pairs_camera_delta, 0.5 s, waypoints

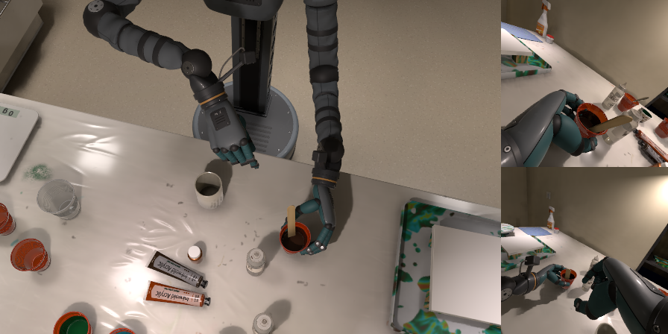R 5 -25 948, 43 55 71, 15 74 -66, 20, tips 15 23 124, 15 71 126, 7 44 74, -10 40 66, -22 39 59. L 106 165 1025, -73 67 15, -60 -73 33, 53, tips 15 -13 124, 21 -82 125, 4 -79 125, -12 -74 122, -28 -76 110. Camera 1798, 2 -43 -90

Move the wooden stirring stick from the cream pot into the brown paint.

R: position x=-10 y=-11 z=+3 rotation rx=+0.8 ry=-0.1 rz=+0.0 grip=+1 thumb thumb_x=+0 thumb_y=+0 thumb_z=+0 index index_x=-1 index_y=+0 index_z=+0 middle middle_x=+0 middle_y=+0 middle_z=+0 ring ring_x=+0 ring_y=+0 ring_z=+0 little little_x=+0 little_y=+0 little_z=+0 | L: position x=+45 y=+64 z=-26 rotation rx=-0.1 ry=-1.4 rz=-2.9 grip=-15 thumb thumb_x=+1 thumb_y=-12 thumb_z=-1 index index_x=+0 index_y=+7 index_z=+0 middle middle_x=+0 middle_y=+5 middle_z=-1 ring ring_x=+0 ring_y=+1 ring_z=+0 little little_x=+0 little_y=+0 little_z=+0
